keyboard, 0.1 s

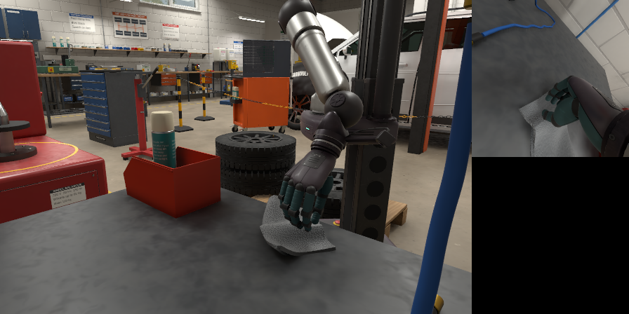R 145 289 589, -4 100 4, -69 0 -73, 20, tips 15 29 124, 21 64 125, 4 65 125, -13 65 122, -28 67 109. Camera 346, 0 26 97, 100 0 0

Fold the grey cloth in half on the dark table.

> d2 f2 s1
